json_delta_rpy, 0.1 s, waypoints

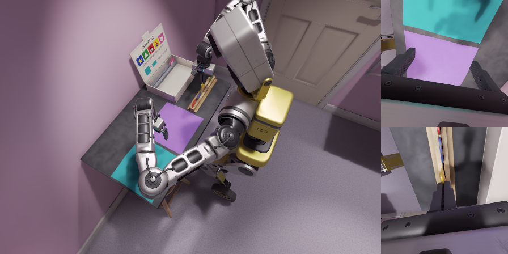R 312 -139 116, 0 0 -100, 100 9 0, 2. L 363 262 139, 0 0 -100, 100 -3 0, 110. Base. Camera -10 542 933, 26 -41 -87, -88 -47 -4

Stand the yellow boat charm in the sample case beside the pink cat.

{"right": {"position": {"x": 0.2, "y": -0.1, "z": 8.7}, "rotation": {"roll": 0.0, "pitch": 0.1, "yaw": 12.6}}, "left": {"position": {"x": -0.5, "y": 0.0, "z": -0.7}, "rotation": {"roll": -0.2, "pitch": 0.1, "yaw": 0.3}}}
